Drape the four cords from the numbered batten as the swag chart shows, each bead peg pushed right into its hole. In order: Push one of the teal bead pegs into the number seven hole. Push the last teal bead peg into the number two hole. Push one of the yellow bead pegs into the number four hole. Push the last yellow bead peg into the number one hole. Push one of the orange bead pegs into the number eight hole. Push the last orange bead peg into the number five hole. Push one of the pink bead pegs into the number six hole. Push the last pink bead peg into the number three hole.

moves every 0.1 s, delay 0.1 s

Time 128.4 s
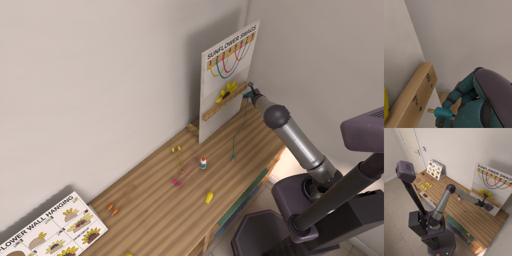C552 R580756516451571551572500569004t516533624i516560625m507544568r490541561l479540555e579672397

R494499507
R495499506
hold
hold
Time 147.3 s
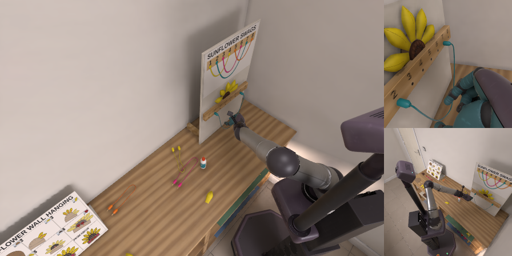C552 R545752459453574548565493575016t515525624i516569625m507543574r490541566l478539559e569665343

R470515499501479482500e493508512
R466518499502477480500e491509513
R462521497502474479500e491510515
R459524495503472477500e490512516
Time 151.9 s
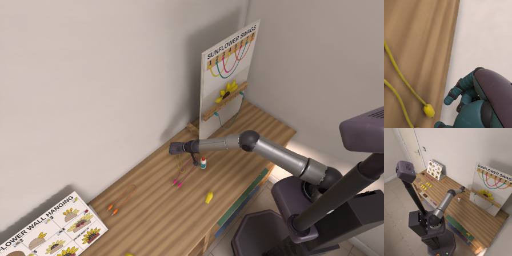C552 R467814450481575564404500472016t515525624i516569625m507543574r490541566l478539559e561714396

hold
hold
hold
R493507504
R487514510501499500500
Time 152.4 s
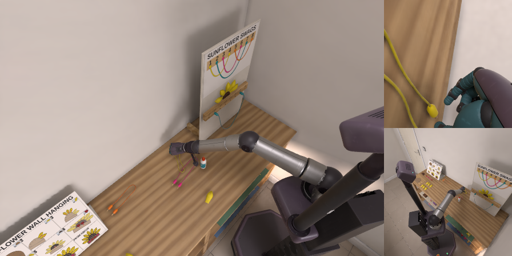C552 R467814450481575564404500471016t515525624i516569625m507543574r490541566l478539559e561715397

R487520513
R493520513
R499516509
R501512504500500501500
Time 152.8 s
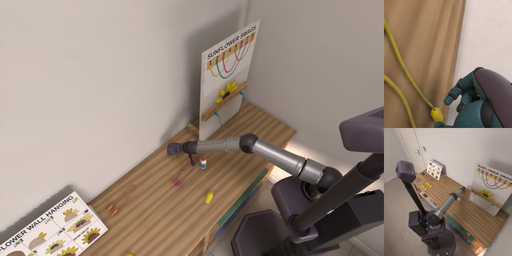C552 R463820454481574564404501471016t515525624i516569625m507543574r490541566l478539559e565729402

R502507500
hold
hold
R502502499t500504499i500495499r500500499
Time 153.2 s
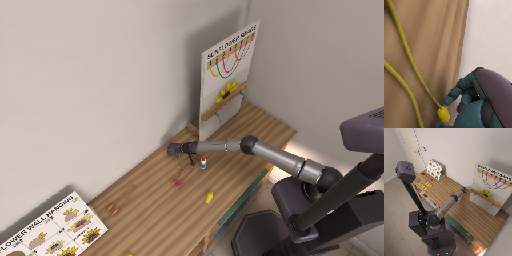C552 R463822455480574564404500471015t515525624i515568625m507543574r490541566l478539559e566732403

Rt501509498i501491498m500500497r500500497l501500498
Rt502511498i502489498
Rt501508499m500500497r500500497l501500497
Rt501502500i501497499m500500497r500500497
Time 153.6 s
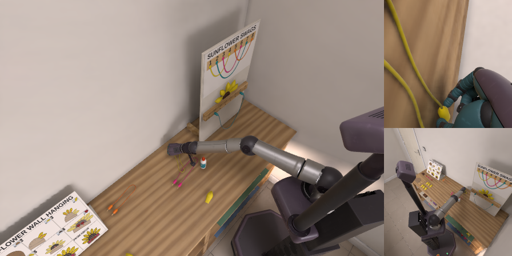C552 R462822455480574564404500471004t515533622i516562624m507543571r490541564l479540557e566732403

Rt500497501i500501500m500500497l500500498
Rt500499501i500498500m500500497r500500497l500500498
Ri500497500m500500497l500501498
Rt501502500i501496500m500501498r500501498l500501498
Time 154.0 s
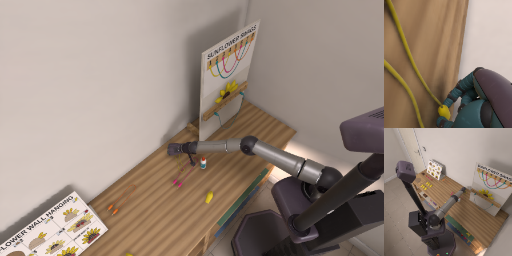C552 R462822455480574564404500471005t515533623i516562624m507543567r490540560l479540555e566732403

Rt501503499i501495499m500501498r500501498
Rt501504499l500501499
Rr500501498
R503500498
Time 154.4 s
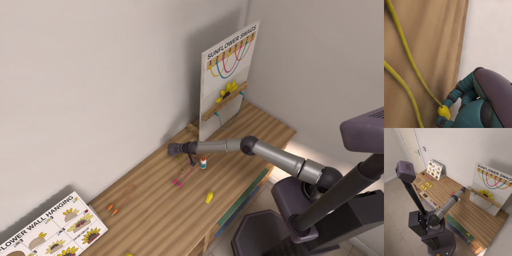C552 R462822455480574564404500470004t515533623i516561625m507544565r490541558l478541553e566732403

R503498498r500501499
R502491498
R502483498
R502471498t500502500
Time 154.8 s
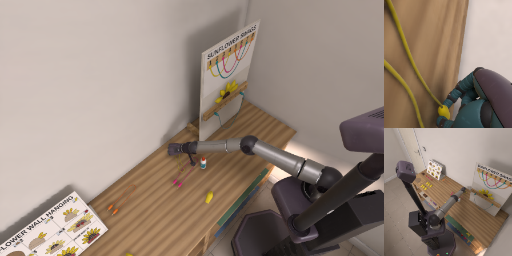C552 R463822455480574564404500470004t515533623i516561625m507544565r490542557l478541553e566730403

R502464498t500501500i500498500m500500501r500500501
R502469499r500499502l501499501
Rm500500502
Rr500500502l501499502
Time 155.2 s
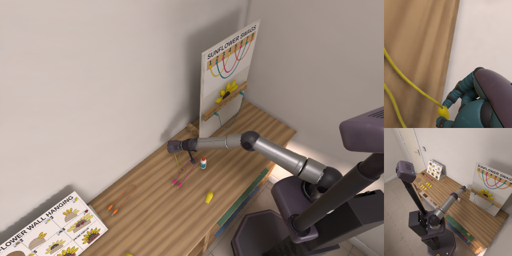C552 R463812455480574564404500470005t515533624i516561625m507544566r490542559l479541553e565720403

R502496499i500497499m499500502
Rr500500501
Rt500503499
hold
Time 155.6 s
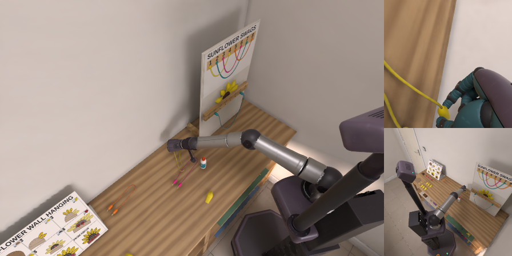C552 R463811455480574564404500471005t515533624i516561625m506544568r490541560l479540555e565719403

hold
Rt500502500
hold
R501498498
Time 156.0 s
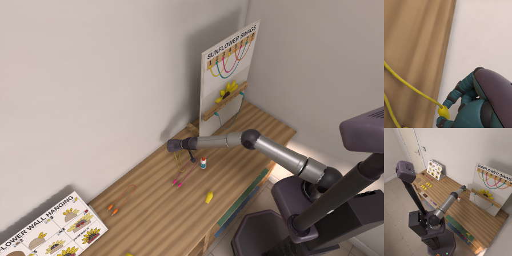C552 R463811455480574564404500471005t515533624i516561625m506544568r490541560l479540555e565719403

hold
hold
hold
R504489494
R507479490
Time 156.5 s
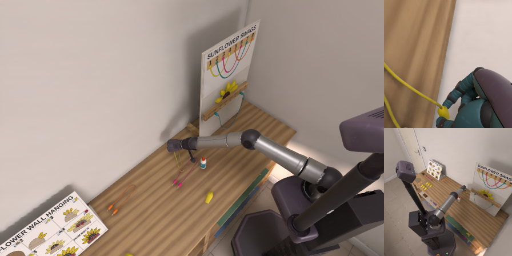C552 R463811454480574564404500471005t515533624i516561625m506544568r490541560l479540555e565718403

R510465485
R514457483
R517448481500499500500
R519441478
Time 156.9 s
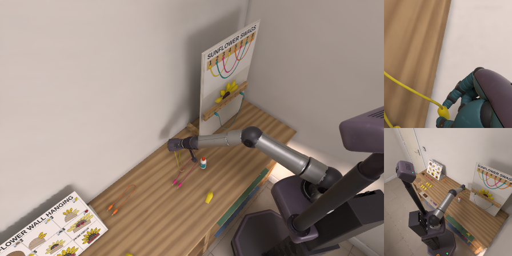C552 R465801450480574564405500470005t515533624i516561625m506544568r490541560l479540555e563702397

R520432476500498500500
R519426474500498500500
R518421475500497499500
R516418476500497499500
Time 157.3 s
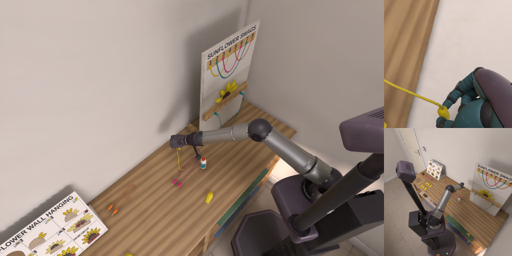C552 R471781443478574564405499468005t515533624i516561625m506544568r490541560l479540555e570680391

R514416479500496499500
R511415480
R509416482500496500500
R507418483
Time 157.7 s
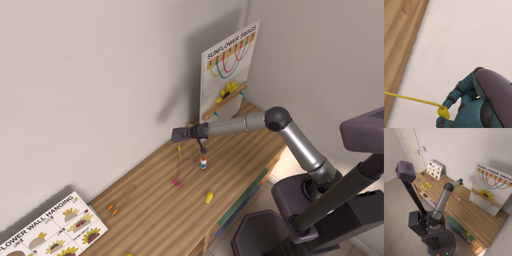C552 R475756437476574563406500465005t515533624i516561625m506544568r490541560l479540555e583664392

R507423486500497500500
R506430487500497500500
R505439489
R505447490
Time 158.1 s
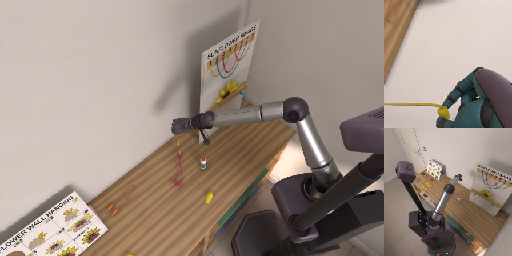C552 R476732432474574562408500462005t515533624i516561625m506544568r490541560l479540555e594656393

R504456491
R504465493
R503478495
hold
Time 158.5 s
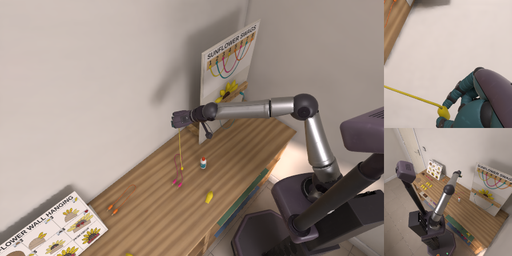C552 R477719430474574562408500461005t515533624i516561625m506544568r490541560l479540555e599653392

hold
R501497499
hold
hold
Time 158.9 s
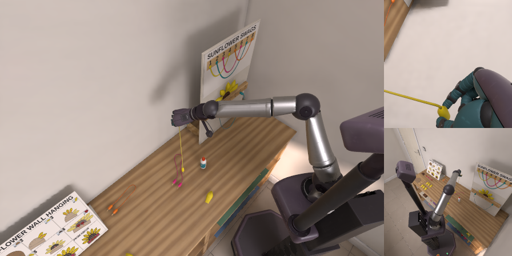C552 R477717430474574562408500461005t515533624i516561625m506544568r490541560l479540555e599653392

hold
hold
hold
hold
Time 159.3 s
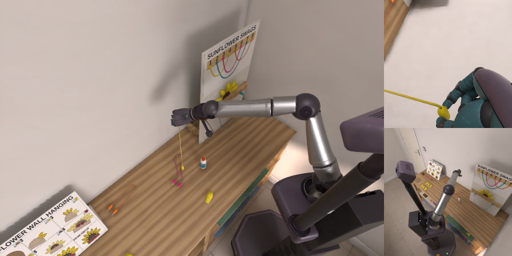C552 R477717430474574562408500461005t515533624i516561625m506544568r490541560l479540555e599653392

hold
hold
hold
hold
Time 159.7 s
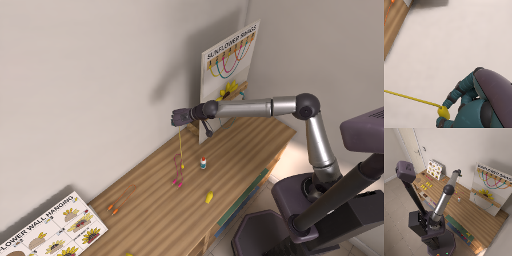C552 R477717430474574562408500461005t515533624i516561625m506544568r490541560l479540555e599653392

hold
hold
hold
hold
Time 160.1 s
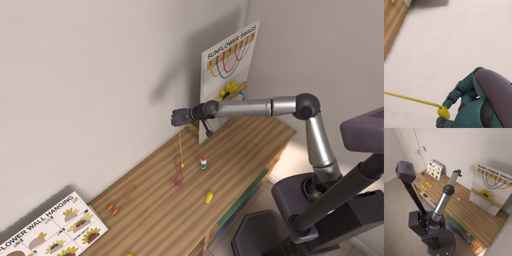C552 R477717430474574562408500461005t515533624i516561625m506544568r490541560l479540555e599653392

hold
hold
hold
Rt499503499i500498500
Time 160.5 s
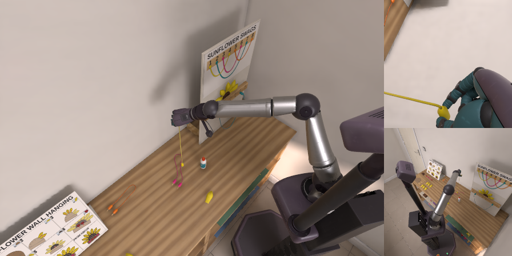C552 R477717430474574562408500461005t515533624i516561625m506544568r490541560l479540555e599653392

hold
Rt500503499
Ri501496499
hold
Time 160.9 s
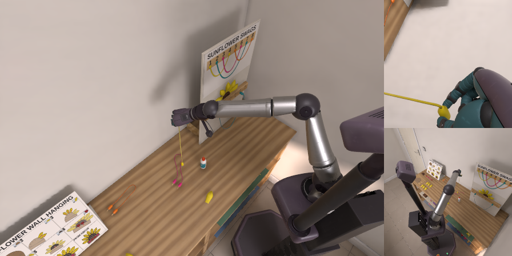C552 R477717430474574562408500461004t514533624i515561625m506544568r490541560l479540555e599653392

hold
hold
hold
hold
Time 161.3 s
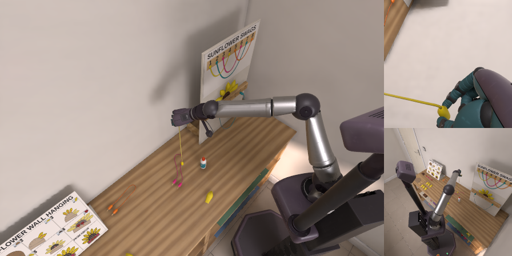C552 R477717430474574562408500461004t514533624i516561625m506544568r490541560l479540555e599653392

hold
hold
hold
hold
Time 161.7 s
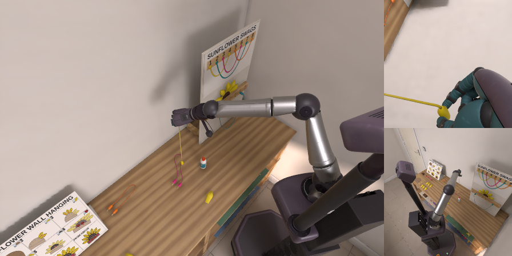C552 R477717430474574562408500461004t514533624i516561625m506544568r490541560l479540555e599653392

hold
hold
hold
hold
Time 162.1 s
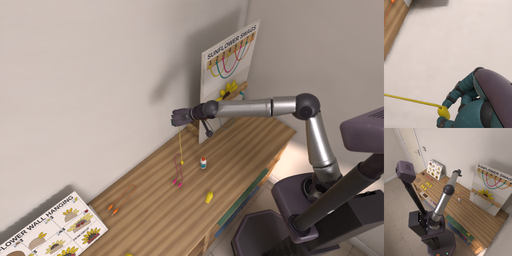C552 R477717430474574562408500461004t514533624i516561625m506544568r490541560l479540555e599653392

hold
hold
Rt502503499i500497499
hold
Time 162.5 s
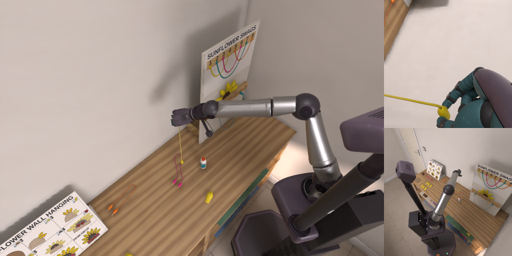C552 R477717430474574562408500461004t514533624i516561625m506544568r490541560l479540555e599653392

hold
hold
hold
hold
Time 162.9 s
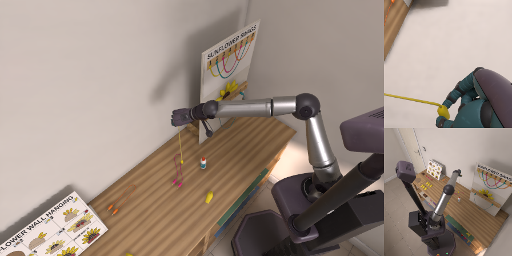C552 R477717430474574562408500461004t516533623i516561625m506544568r490541560l479540555e599653392

hold
hold
Rt499503500
hold
